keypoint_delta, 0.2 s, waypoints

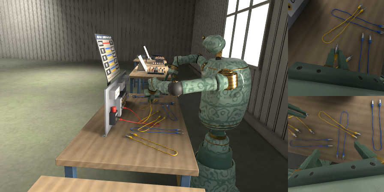R 222 361 1786, -39 91 -13, -32 0 95, 110. L 66 474 1573, -8 81 58, 99 0 13, 13. Base. Camera 1429, 1 27 96, 100 -4 0

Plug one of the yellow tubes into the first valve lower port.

R500500500 L495496487467501495493501492 B500500500
